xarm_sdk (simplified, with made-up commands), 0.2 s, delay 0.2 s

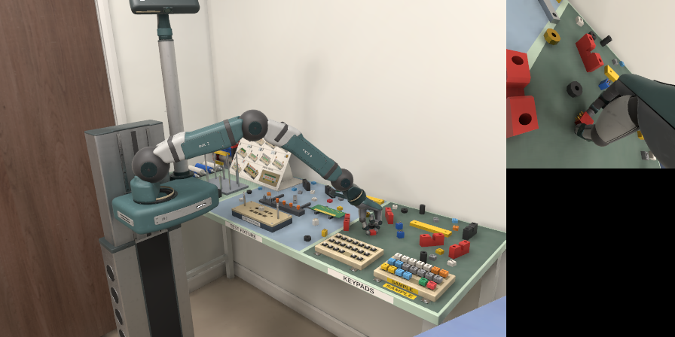R 472 604 875, 16 -6 -99, 38 93 0, 6, tips 18 33 124, 15 63 125, 7 45 63. Base. Camera 1137 -514 1518, -72 63 -30, 67 74 -6
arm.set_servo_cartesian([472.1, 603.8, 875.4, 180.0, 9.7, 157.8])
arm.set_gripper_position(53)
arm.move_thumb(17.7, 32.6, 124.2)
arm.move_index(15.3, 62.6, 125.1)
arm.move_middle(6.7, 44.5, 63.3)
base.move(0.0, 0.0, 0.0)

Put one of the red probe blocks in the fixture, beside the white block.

arm.set_servo_cartesian([472.0, 602.2, 872.0, 180.1, 20.4, 170.9])
arm.set_gripper_position(0)
arm.move_thumb(16.1, 41.7, 121.9)
arm.move_index(16.6, 52.3, 122.1)
arm.move_middle(6.6, 44.5, 63.2)
